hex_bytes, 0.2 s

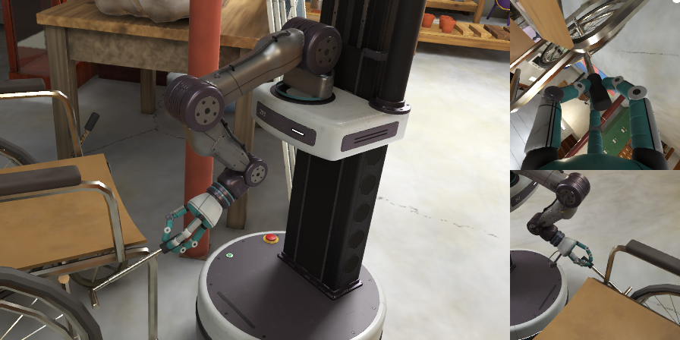R -118 651 902, -65 54 -53, 75 36 -56, 15, tips 0 -13 121, 15 9 121, -11 6 123. Camera 1174, 4 46 89, 100 -9 0

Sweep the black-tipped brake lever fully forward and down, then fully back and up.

7757B07F078990D841CD9800800800800800800800800800
